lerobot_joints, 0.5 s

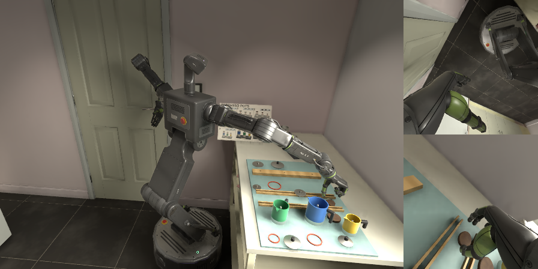R joints 60 108 -97 69 124 -24 -14, 232 -782 62, 1 1 -100, 77 -64 1, 58, tips 15 11 124, 24 83 125, 6 83 125, -10 40 66, -22 39 59. L joints 16 133 -61 138 116 -70 31, 24 378 162, -88 -37 -30, -21 -25 94, 96, tips 15 12 123, 21 -106 124, 4 -106 125, -13 -107 122, -28 -104 102. Torso joints 457. Base. Camera -857 -976 785, 64 64 -42, 71 -70 2
{"right_j1.pos": 59.8, "right_j2.pos": 107.7, "right_j3.pos": -96.8, "right_j4.pos": 68.7, "right_j5.pos": 124.3, "right_j6.pos": -24.4, "right_j7.pos": -14.3, "right_grip.pos": 60, "right_thumb_x.pos": 14.8, "right_thumb_y.pos": 10.5, "right_thumb_z.pos": 124.3, "right_index_x.pos": 24.2, "right_index_y.pos": 82.9, "right_index_z.pos": 125.3, "right_middle_x.pos": 6.2, "right_middle_y.pos": 83.4, "right_middle_z.pos": 125.3, "right_ring_x.pos": -9.8, "right_ring_y.pos": 40.3, "right_ring_z.pos": 65.9, "right_little_x.pos": -21.6, "right_little_y.pos": 39.1, "right_little_z.pos": 59.2, "left_j1.pos": 16.3, "left_j2.pos": 133.3, "left_j3.pos": -60.6, "left_j4.pos": 138.2, "left_j5.pos": 115.7, "left_j6.pos": -70.4, "left_j7.pos": 31.3, "left_grip.pos": 100, "left_thumb_x.pos": 15.0, "left_thumb_y.pos": 12.0, "left_thumb_z.pos": 123.1, "left_index_x.pos": 21.1, "left_index_y.pos": -105.7, "left_index_z.pos": 124.2, "left_middle_x.pos": 4.0, "left_middle_y.pos": -106.2, "left_middle_z.pos": 125.3, "left_ring_x.pos": -12.5, "left_ring_y.pos": -106.9, "left_ring_z.pos": 121.5, "left_little_x.pos": -28.1, "left_little_y.pos": -104.4, "left_little_z.pos": 102.2, "t1.pos": 456.5, "forward.pos": 0.0, "left.pos": 0.0, "turn_left.pos": 0.0}

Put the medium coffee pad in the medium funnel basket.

{"right_j1.pos": 63.6, "right_j2.pos": 107.7, "right_j3.pos": -100.4, "right_j4.pos": 65.6, "right_j5.pos": 128.0, "right_j6.pos": -25.7, "right_j7.pos": -19.9, "right_grip.pos": 60, "right_thumb_x.pos": 14.9, "right_thumb_y.pos": 10.3, "right_thumb_z.pos": 124.3, "right_index_x.pos": 24.2, "right_index_y.pos": 83.1, "right_index_z.pos": 125.3, "right_middle_x.pos": 6.1, "right_middle_y.pos": 83.5, "right_middle_z.pos": 125.3, "right_ring_x.pos": -9.8, "right_ring_y.pos": 40.1, "right_ring_z.pos": 65.7, "right_little_x.pos": -21.4, "right_little_y.pos": 39.2, "right_little_z.pos": 59.3, "left_j1.pos": 16.3, "left_j2.pos": 133.3, "left_j3.pos": -60.6, "left_j4.pos": 138.2, "left_j5.pos": 115.7, "left_j6.pos": -70.4, "left_j7.pos": 31.3, "left_grip.pos": 100, "left_thumb_x.pos": 15.0, "left_thumb_y.pos": 12.0, "left_thumb_z.pos": 123.1, "left_index_x.pos": 21.1, "left_index_y.pos": -105.7, "left_index_z.pos": 124.2, "left_middle_x.pos": 4.0, "left_middle_y.pos": -106.2, "left_middle_z.pos": 125.3, "left_ring_x.pos": -12.5, "left_ring_y.pos": -106.9, "left_ring_z.pos": 121.5, "left_little_x.pos": -28.1, "left_little_y.pos": -104.4, "left_little_z.pos": 102.2, "t1.pos": 456.6, "forward.pos": -0.1, "left.pos": 0.0, "turn_left.pos": 0.0}
